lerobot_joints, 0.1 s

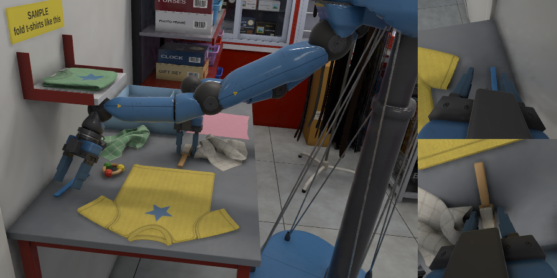R joints -46 46 52 11 -93 -63, 486 262 836, -7 19 -98, 94 34 0, 45. L joints 29 53 34 -36 -69 67, 636 660 863, 2 63 -77, 100 -4 0, 61. Torso joints 612. Base. Camera -90 1275 1443, 39 -81 -43, -88 -46 7
{"right_j1.pos": -45.8, "right_j2.pos": 45.7, "right_j3.pos": 52.2, "right_j4.pos": 10.7, "right_j5.pos": -92.6, "right_j6.pos": -63.3, "right_grip.pos": 48, "left_j1.pos": 28.8, "left_j2.pos": 53.4, "left_j3.pos": 33.8, "left_j4.pos": -35.9, "left_j5.pos": -68.8, "left_j6.pos": 66.8, "left_grip.pos": 65, "t1.pos": 611.6, "forward.pos": 0.0, "left.pos": 0.0, "turn_left.pos": 0.0}

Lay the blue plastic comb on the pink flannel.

{"right_j1.pos": -45.8, "right_j2.pos": 45.7, "right_j3.pos": 52.2, "right_j4.pos": 10.7, "right_j5.pos": -92.6, "right_j6.pos": -63.3, "right_grip.pos": 48, "left_j1.pos": 27.1, "left_j2.pos": 55.4, "left_j3.pos": 30.3, "left_j4.pos": -36.4, "left_j5.pos": -69.8, "left_j6.pos": 70.9, "left_grip.pos": 65, "t1.pos": 611.7, "forward.pos": 0.0, "left.pos": 0.0, "turn_left.pos": 0.0}
